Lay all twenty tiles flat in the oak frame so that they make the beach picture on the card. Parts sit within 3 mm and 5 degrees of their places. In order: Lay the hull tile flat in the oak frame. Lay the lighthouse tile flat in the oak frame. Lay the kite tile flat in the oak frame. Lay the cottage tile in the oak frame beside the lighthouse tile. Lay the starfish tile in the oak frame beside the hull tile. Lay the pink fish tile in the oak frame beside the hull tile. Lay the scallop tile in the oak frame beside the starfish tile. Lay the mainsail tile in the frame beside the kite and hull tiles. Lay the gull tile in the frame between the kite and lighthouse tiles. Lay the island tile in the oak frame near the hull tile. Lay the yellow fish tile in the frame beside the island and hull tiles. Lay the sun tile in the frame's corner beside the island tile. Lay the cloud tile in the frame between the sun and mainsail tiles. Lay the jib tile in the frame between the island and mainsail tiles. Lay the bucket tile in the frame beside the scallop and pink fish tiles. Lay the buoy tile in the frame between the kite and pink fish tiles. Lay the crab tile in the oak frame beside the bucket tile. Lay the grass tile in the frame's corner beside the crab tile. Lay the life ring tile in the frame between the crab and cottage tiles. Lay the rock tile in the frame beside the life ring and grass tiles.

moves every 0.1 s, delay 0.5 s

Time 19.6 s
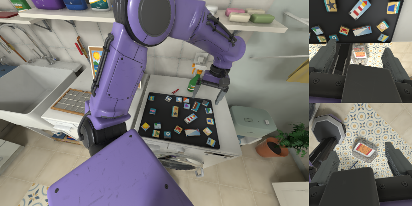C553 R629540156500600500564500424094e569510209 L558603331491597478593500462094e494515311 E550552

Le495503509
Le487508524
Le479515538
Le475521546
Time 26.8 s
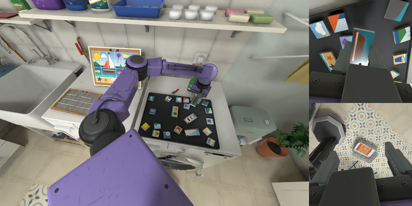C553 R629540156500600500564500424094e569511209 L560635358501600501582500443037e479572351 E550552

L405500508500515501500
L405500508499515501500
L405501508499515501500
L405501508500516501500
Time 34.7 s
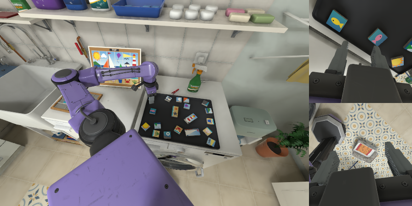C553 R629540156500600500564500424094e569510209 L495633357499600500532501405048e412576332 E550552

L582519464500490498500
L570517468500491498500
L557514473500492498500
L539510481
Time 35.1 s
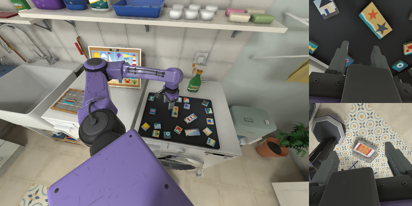C553 R629540156500600500564500424094e569510209 L523636348499600500542501409048e437573348 E550552

L524506488
hold
L505501498500499499500
hold
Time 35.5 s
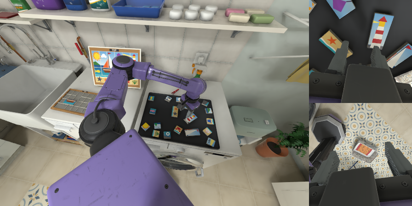C553 R629540156500600500564500424094e569510209 L547642337499600500551500414048e464573353 E550552

hold
hold
L500502501
L500505501
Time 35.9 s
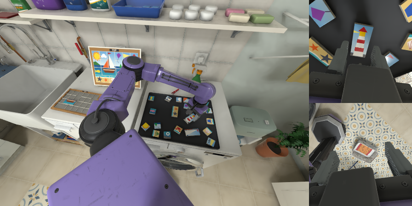C553 R629540156500600500564500424094e569510210 L555644333500600500554500416048e475573352 E550552

L499510501
L499513501
L500513501e500508500
L500511500e500507500
L500509500e500506500
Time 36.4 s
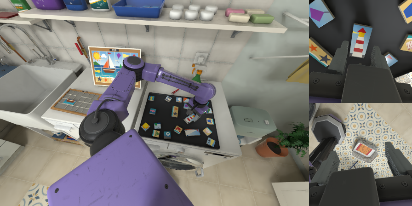C553 R629540156500600500564500424094e569510209 L555644333500600500555500416048e475573352 E550552

L500506500e500503500
L500504500e500502500
L500502500e500501500
Le499502500
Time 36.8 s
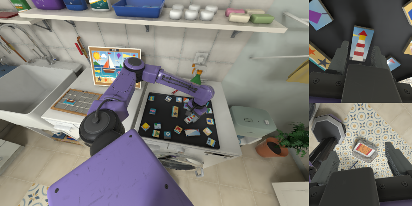C553 R629540156500600500564500424094e569510209 L555648334500600500555500416048e475575352 E550552

hold
L500500500500500500460
L500500500500500500460
L500500500500500500461
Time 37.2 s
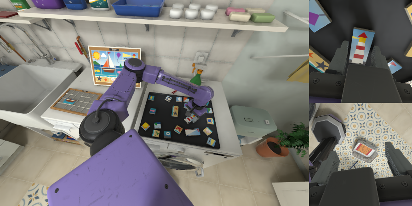C553 R629539156500600500564500424094e569510209 L555649334500600500555500416048e475575352 E550552

hold
hold
hold
L500491500
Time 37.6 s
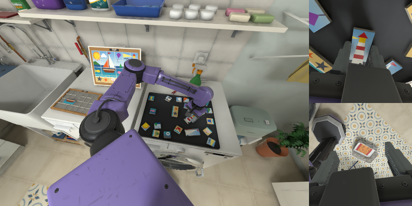C553 R629540156500600500564500424094e569510209 L555650334500600500555500416037e475576352 E550552

L500482500
L499470501
L497464502
L489464506500499500500
L478468511500497500500e476488502
L461476519500494501500e457494503
L446485526500492501500e442499501
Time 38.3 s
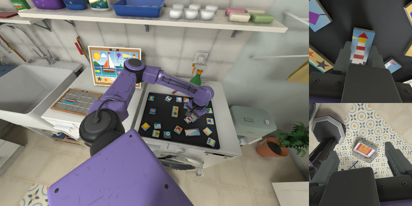C553 R629540156500600500564500424094e569510209 L555648334500600500555500416037e475575352 E550552

L432492533500490501500e428501496
Re500500501 L422497536500488501500e418506489
L417499536500488501500
L414500534500488501500
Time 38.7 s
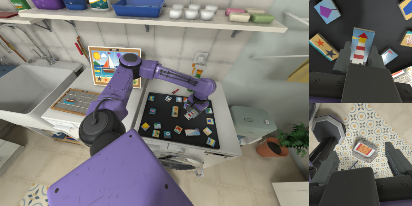C553 R629540156500600500564500424094e569510209 L554638335501600500555500417037e471570353 E550552

L412500533500488501500
L411500531500487501500
L410501529500487501500
L410501527500488501500
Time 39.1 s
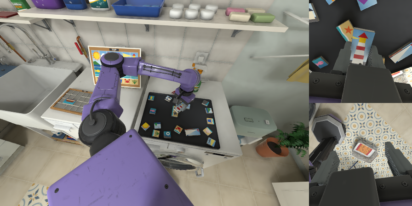C553 R629539156500600500564500424094e569510209 L534633344501600500563500423037e451570352 E550552

L410501525500488501500
L409501524500488501500e450510439
L408500521500488501500e459510439
L407500519500488501500
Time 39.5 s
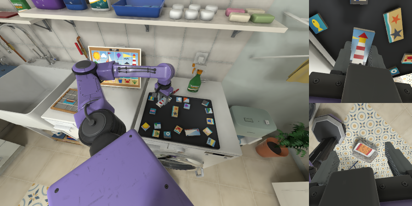C553 R629540156500600500564500424094e569510209 L507633355501600500573500432037e424574342 E550552

L406500517500488501500
L406502515500488501500
L405505513500488501500
L405508511500488501500e489512457
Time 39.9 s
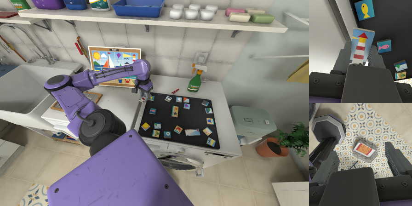C553 R629540156500600500564500424094e569510209 L483633362501600500580499441037e405579324 E550552

L405513508500488501500e493515462
L406516506500488501500e496517468
L408519503500488501500e498515474
L412519501500488501500e500515481
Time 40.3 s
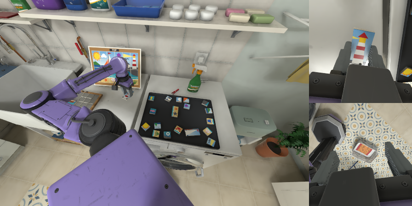C553 R629540156500600500564500424094e569510209 L451634369501600500588499453037e395582306 E550552

L423517499500489501500e501513487
L437514498500491501500
L457510498
L474506499
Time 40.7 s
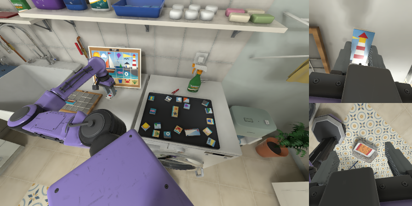C553 R629540156500600500564500424094e569510209 L426636372501600500593499463037e392586293 E550552

L487503499
L494501500500499501500
hold
hold
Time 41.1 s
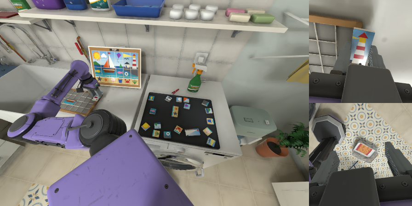C553 R629540156500600500564500424094e569510209 L400641372501600500597499475037e393590288 E550552

hold
L500503499
L500507499
L500510499
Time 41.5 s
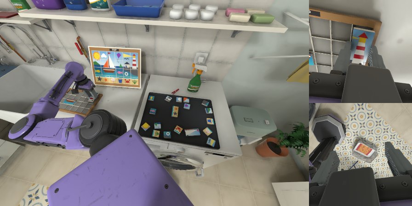C553 R629540156500600500564500424094e569510209 L391643372500600500598500478037e393591288 E550552

L500510500
L500508500
L500506500
L500504500
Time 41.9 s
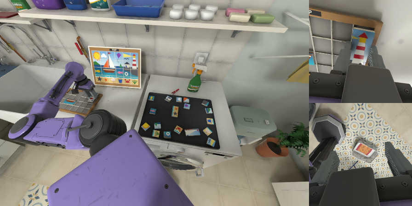C553 R629540156500600500564500424094e569510209 L391644372500600500598500479037e393591288 E550552

hold
hold
L500500499500500500510
L500500499500500500507
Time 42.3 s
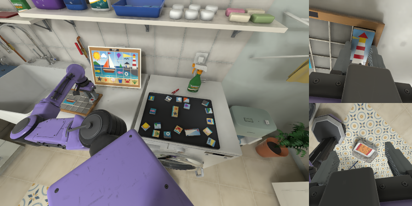C553 R629540156500600500564500424094e569510209 L391647371500600500598500479037e393592288 E550552

hold
L500500500
hold
hold
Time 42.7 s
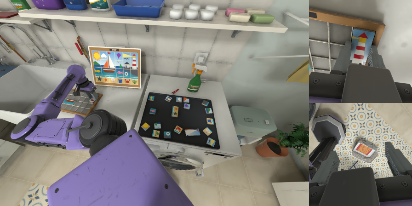C553 R629540156500600500564500424094e569510209 L391648372500600500598500479037e393593288 E550552

L500492500e500500500
L501484500e499496500
L505474500e498491500
L512469499
L526468498500501500500
L541472496500501500504
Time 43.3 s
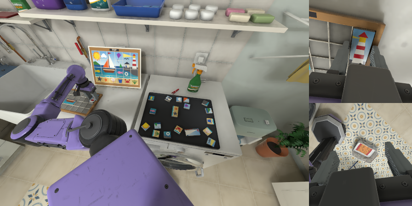C553 R629540156500600500564500424094e569510209 L391648371500600500598500479044e393593287 E550552

L560480494e497484502
L574487492500501500500e498485506
L585494491499502500500e500488515
L590497491
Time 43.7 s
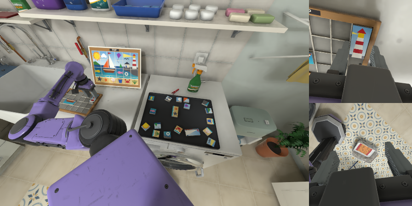C553 R629540156500600500564500424094e569510209 L392642371500600500598500479044e393591287 E550552

L593500491499502499500
L594500491
L594501490500502499500e512489547
L593500490500502499500e517491553
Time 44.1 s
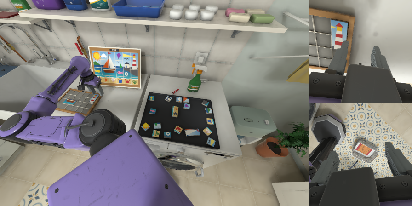C553 R629540156500600500564500424094e569510209 L405635370500600501598501478048e392585288 E550552

L593500490500502499500
L593500490500502499500
L594501490
L594500491500502499500
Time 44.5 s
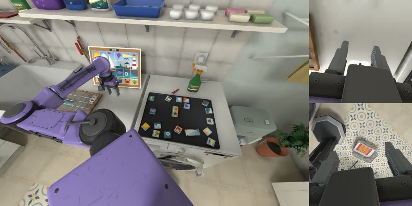C553 R629540156500600500564500424094e569510209 L432633368499600500597501476048e392580296 E550552

L594501491
L594501491500502499500
L594504491500502499500
L594507491
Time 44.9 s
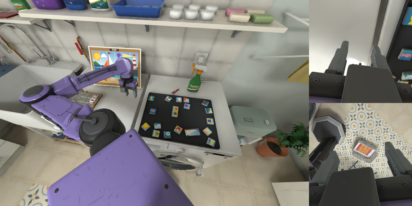C553 R629540156500600500564500424094e569510209 L464633365499600500597501474048e398577314 E550552

L594512491500502499500
L594516491
L592518491501502499500e588501525
L588519491e585505514
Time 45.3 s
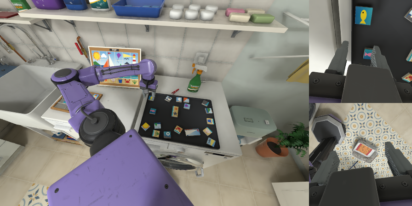C553 R629540156500600500564500424094e569510209 L490634363499600500596501472048e415575335 E550552

L576517492e573508506
L562514493501501499500
L542509496
L526506498
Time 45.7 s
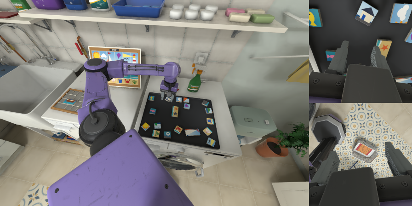C553 R629540156500600500564500424094e569510209 L522637360499600499595501470048e440573349 E550552

hold
hold
L502500501500500499500
hold
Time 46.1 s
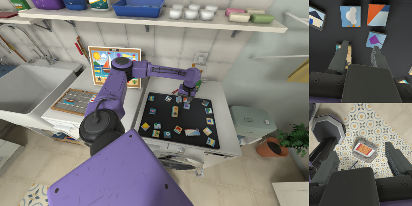C553 R629540156500600500564500424094e569510209 L547642358499600500595501469048e464575353 E550552

hold
L500500500
hold
L499503500
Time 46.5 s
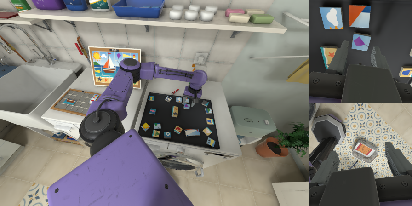C553 R629540156500600500564500424094e569510210 L553644357499600500595501469048e471576353 E550552

L499506500
L500510500
L500513500
L500513500
L500511500
L500508500
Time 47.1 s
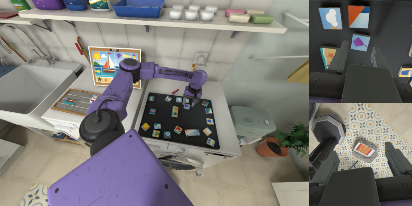C553 R629540156500600500564500424094e569510210 L554644357500600500595500469048e471576353 E550552

L500506500
L500505500
hold
hold
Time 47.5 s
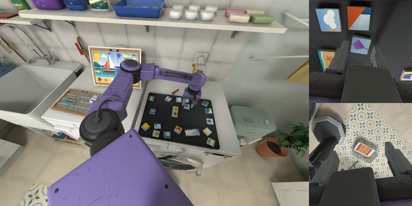C553 R629540156500600500564500424094e569510210 L553648357500600500595500469048e471577353 E550552

hold
L500500500500501500460
L500500500500501500460
L500500500500500500461
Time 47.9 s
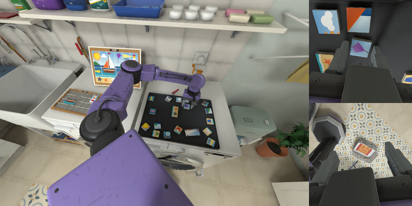C553 R629540156500600500564500424094e569510210 L554650357500600500595500469048e472578353 E550552

L500500500500500500500
hold
hold
L500491499
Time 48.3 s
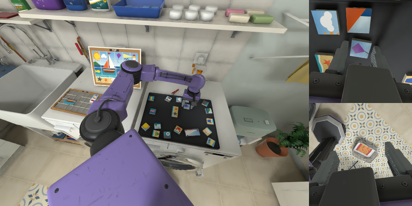C553 R629540156500600500564500424094e569510210 L554651357500600500595500468039e472578353 E550552

L499481500e497494501
L499470500e495490501
L495464501500501500500e492488502
L487463502500503500500e484486501
L474467503500506500500e472490502
L454476506500510500500
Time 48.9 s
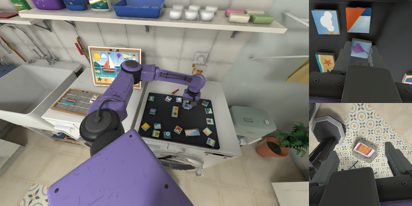C553 R629540156500600500564500424094e569510209 L554650357500600500595500468037e472578353 E550552

L436485509500515501500
L419493511500518501500
L409497512499521501500
L403499513499522501500
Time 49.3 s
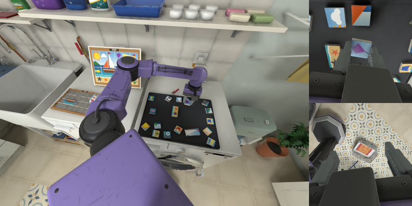C553 R629540156500600500564500424094e569510209 L551638357500600500594500466037e469574353 E550552

L401500513499523501500
L400501512500523501500
L400501512500523501500
L400501512500523501500
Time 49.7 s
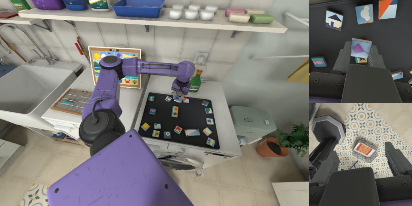C553 R629540156500600500564500424094e569510209 L532634360501600501588500452037e452573352 E550552

L400500513500523501500e439508435
L399500513500523501500e449506434
L399500513500523501500e458508434
L399500513500523501500e468511439
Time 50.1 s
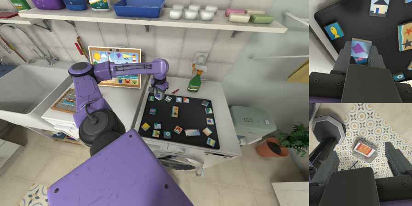C553 R629540156500600500564500424094e569510209 L502634364501600500574500432037e424574342 E550552

L399500513500523501500e475515442
L399502513500523501500e483519450
L399503513500523501500
L399506513500523501500
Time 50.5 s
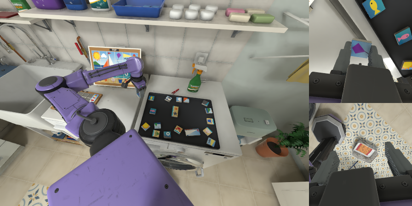C553 R629540156500600500564500424094e569510209 L471633368501600500555500416037e404576322 E550552

L399509512500523501500
L398513512500523501500e501524485
L399517512500523501500e504526494
L401519512501522501500e507527504
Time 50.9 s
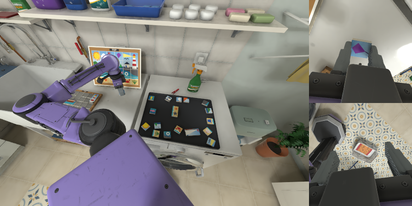C553 R629540156500600500564500424094e569510209 L440633373501600500532500405037e394581304 E550552

L406520511501521502500
L419518509501518502500
L435515507500515502500
L455510505500511501500
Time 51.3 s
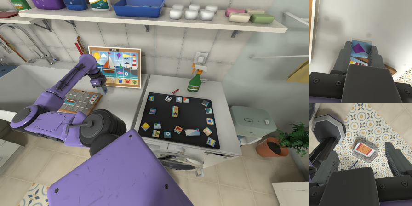C553 R629540156500600500564500424094e569510209 L409636377501600500508500400037e393587295 E550552

L472506503
hold
hold
hold
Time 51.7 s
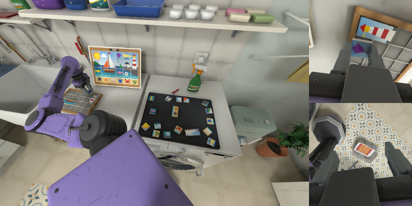C553 R629540156500600500564500424094e569510209 L381641380501600500486500401037e395594297 E550552

L499500500
hold
hold
L500504500
